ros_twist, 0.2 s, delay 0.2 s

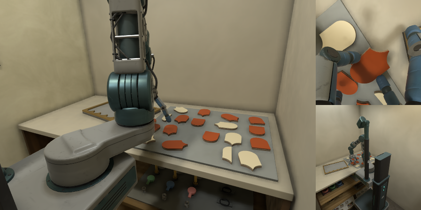R 440 30 61, -6 -2 -100, 97 21 -6, 51, tips 0 -34 157, 98 0 156, 0 36 157, -98 0 156. Base. Camera -201 -356 379, 84 43 -33, 44 -90 -5

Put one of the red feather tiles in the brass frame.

twist: {linear: {x: 0.079, y: 0.282, z: 0.000}, angular: {x: 0.00, y: 0.03, z: -1.38}}
gripper: {position: 0.036}
thumb: {thumb_x: 0.000, thumb_y: 0.000, thumb_z: 0.000}
index: {index_x: 0.000, index_y: 0.000, index_z: 0.000}
middle: {middle_x: 0.000, middle_y: 0.000, middle_z: 0.000}
ring: {ring_x: 0.000, ring_y: 0.000, ring_z: 0.000}
cmd_vel: {linear: {x: 0.000, y: 0.000}, angular: {z: 0.00}}
